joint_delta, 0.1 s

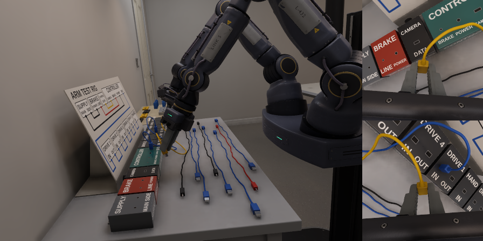R joints -10 38 -16 99 -37 26 -22, 562 -256 116, 35 -12 -93, 69 -64 34, 16. L joints -38 47 -36 105 -12 9 -9, 562 126 118, 50 2 -87, -47 -83 -29, 16. Torso joints 536. Base. Camera 505 812 371, 0 -97 -25, -99 2 -10

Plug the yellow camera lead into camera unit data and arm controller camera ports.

R427494452545513411631484 L484493474550551374561484
